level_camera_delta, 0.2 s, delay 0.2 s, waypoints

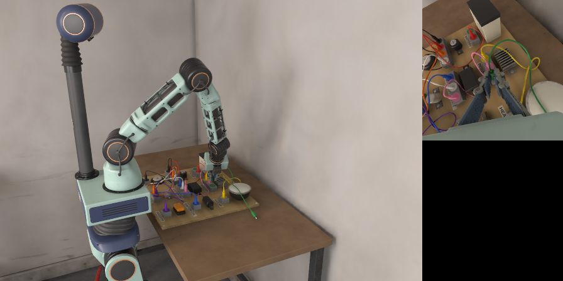R -3 787 1642, -10 79 61, 99 0 16, 10. Base. Camera 873, 0 35 94, 100 1 0

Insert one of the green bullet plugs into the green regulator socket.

R501500500499501500490 B500500500
